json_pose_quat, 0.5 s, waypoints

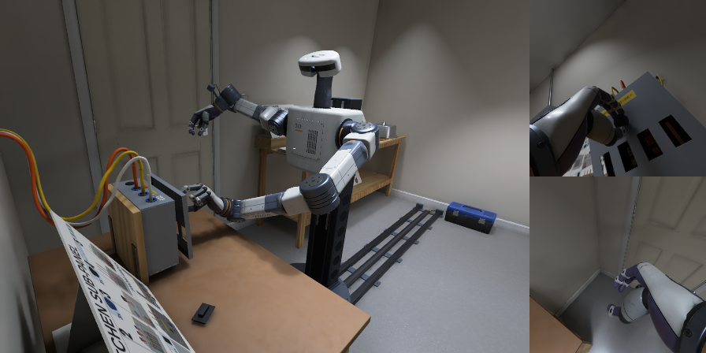R 449 -360 297, 48 13 -87, 26 -97 0, 32, tips 15 23 124, 23 71 126, 6 70 125, -10 40 65, -21 39 60. L 693 -6 149, 99 2 -12, -12 3 -99, 20, tips 16 -27 124, 23 -62 125, 5 -62 125, -10 -43 56, -22 -41 51. Base. Camera 989 719 497, -63 -71 -32, -76 65 4
{"right": {"position": [0.449, -0.360, 0.297], "rotation": [0.034, -0.957, -0.128, -0.257], "gripper": 0.032, "thumb": [0.015, 0.023, 0.124], "index": [0.023, 0.071, 0.126], "middle": [0.006, 0.070, 0.125], "ring": [-0.010, 0.040, 0.065], "little": [-0.021, 0.039, 0.060]}, "left": {"position": [0.693, -0.006, 0.149], "rotation": [0.479, -0.526, 0.534, -0.456], "gripper": 0.020, "thumb": [0.016, -0.027, 0.124], "index": [0.023, -0.062, 0.125], "middle": [0.005, -0.062, 0.125], "ring": [-0.010, -0.043, 0.056], "little": [-0.022, -0.041, 0.051]}, "base": [0.000, 0.000, 0.000]}

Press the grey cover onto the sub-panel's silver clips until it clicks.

{"right": {"middle": [0.006, 0.071, 0.125], "little": [-0.021, 0.039, 0.059]}, "left": {"position": [0.699, -0.005, 0.151], "rotation": [0.477, -0.533, 0.533, -0.453], "gripper": 0.005, "thumb": [0.019, -0.057, 0.113], "index": [0.022, -0.049, 0.120], "middle": [0.005, -0.047, 0.117], "ring": [-0.011, -0.043, 0.056]}}
